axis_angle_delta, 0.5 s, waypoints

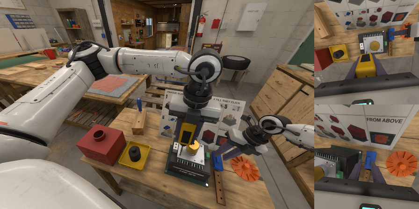R 513 -112 70, -6 28 -96, 19 -94 -29, 34. L 394 60 247, 0 0 -100, 22 -97 0, 42. Base. Camera 146 41 577, 70 38 -61, 47 -88 0

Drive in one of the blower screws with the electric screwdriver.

right position: 0.0 0.0 0.0
left position: 0.6 -5.4 3.1; rotation: -0.13 -0.01 -0.99 1.6; gripper: 3.2
base: 0.0 0.0 0.0
